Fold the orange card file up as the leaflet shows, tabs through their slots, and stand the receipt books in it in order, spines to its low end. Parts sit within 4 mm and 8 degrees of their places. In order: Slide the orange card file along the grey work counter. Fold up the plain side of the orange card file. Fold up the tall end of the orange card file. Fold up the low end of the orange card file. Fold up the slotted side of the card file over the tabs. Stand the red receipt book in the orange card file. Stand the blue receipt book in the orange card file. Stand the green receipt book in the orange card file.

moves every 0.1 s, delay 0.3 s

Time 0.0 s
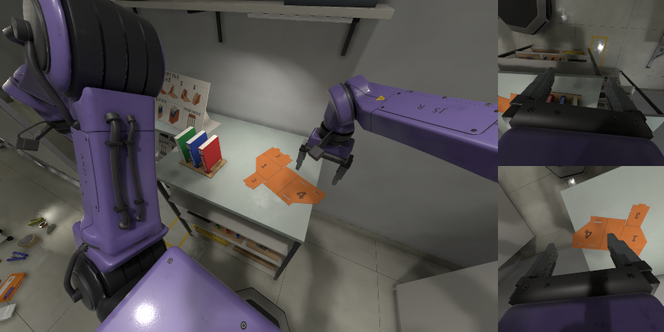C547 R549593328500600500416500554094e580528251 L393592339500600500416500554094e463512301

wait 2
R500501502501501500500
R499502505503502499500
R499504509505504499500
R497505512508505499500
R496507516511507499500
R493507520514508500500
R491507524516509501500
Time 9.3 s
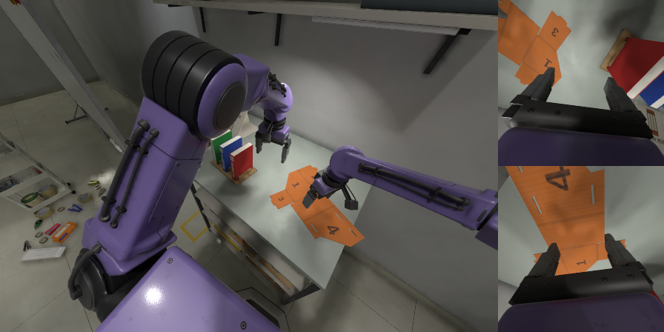C547 R561633330495599509409499458085e600553253 L523613366502600498416503554094e486521299

R500515500 L503552500
L502539500
L501522500
L501510500
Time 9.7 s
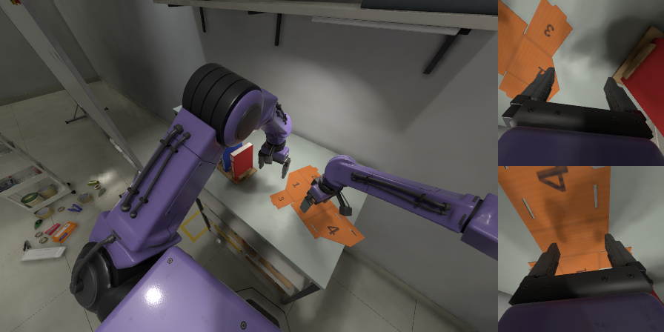C547 R561641330495599509409499458085e599557255 L526635365502600498416503554094e491530306

hold
hold
hold
R500506500 L500499500
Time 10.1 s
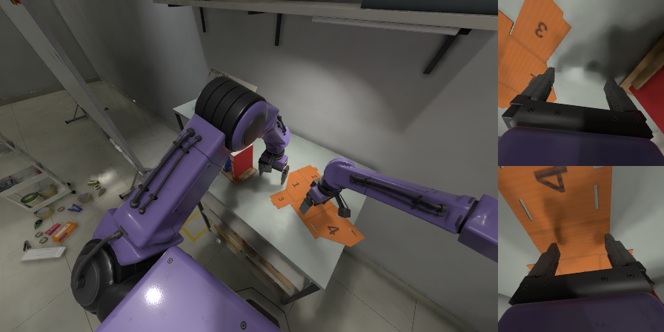C547 R561643330495599509409499458085e599557256 L526643365502600498416503554094e494535310

R500511500e502509501 L500498500
R500515499
R500514500500500501500
R501513500
R499511500500499501500
R495507500501495501500
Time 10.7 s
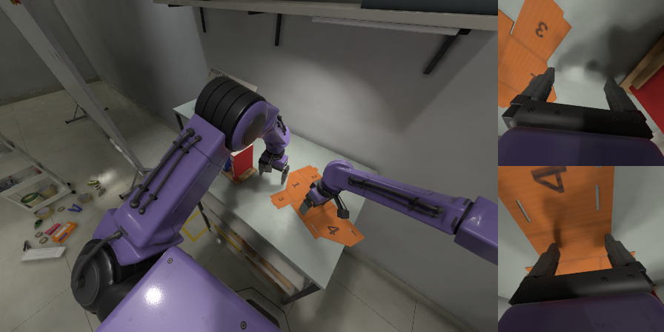C547 R561645330495599509409499458085e600560256 L526643366503600498416503554094e494535310

R491506500503489502500
R486506501505483505500 L500501501
R483505502508480507500
R483505502510480510500
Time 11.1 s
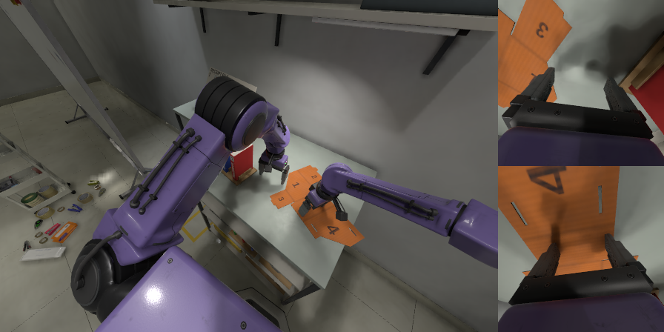C547 R561648331495599510410499457085e600561257 L526643366503600498416503554094e494535310

R483505502512481513500
R485505501513483515500e524526481
R486505501513484516500e524530479
R487505501513485517500e523535478
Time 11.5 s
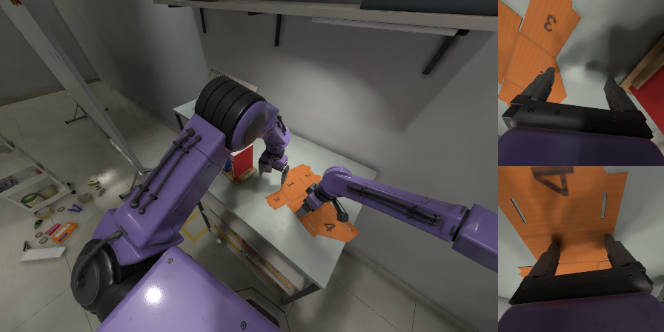C547 R557648331488598516420500440085e602563255 L526643366503600498416503554094e494535310

R488505501512486518500e520536478
R489505500511488517500e516535480
R491505500509490514500e511532484
R493506500505493510500e506524490
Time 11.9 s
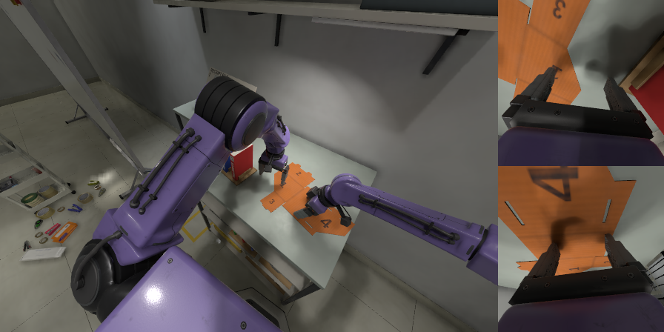C547 R553647332470591528432500426085e610570249 L526643366503600498416503554094e493535310

R495505500
R496501500
R497495500
R498489500498500500500
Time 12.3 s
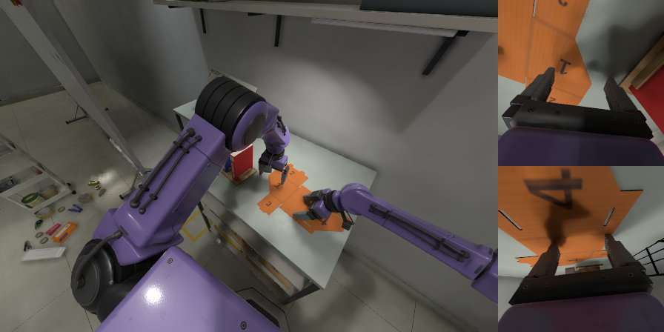C547 R550647332453581534441500419085e614580242 L526643366503600498416503554094e493535310

R500484500498501498500
R500486499
hold
R500497499499500500500
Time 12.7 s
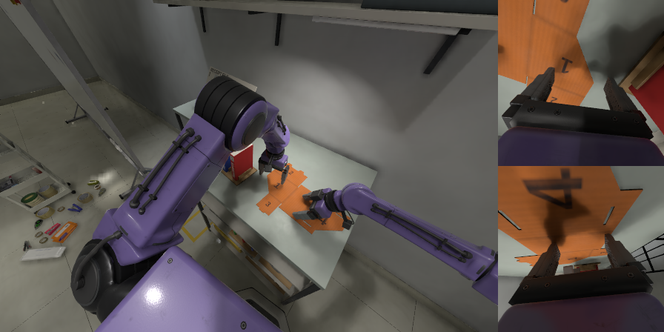C547 R550645332451580534442499418085e615579242 L526643365503600498416503554094e493535309

R500499500
hold
hold
R499499501500505500500 L506500505500506500500
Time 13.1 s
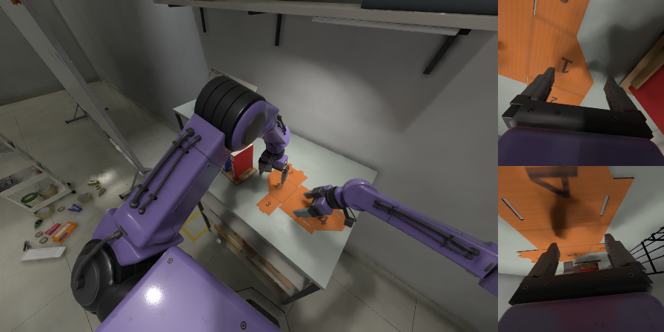C547 R550642332453582533441499419085e615576242 L526643366503600498416503554094e494535310

R499498503500510500500 L513500511500511500500
R499497505500515500500 L518500515500515499500
R500497505500515500500e499489501 L518500515500515499500
R500497504500511500500 L513500511500511499500
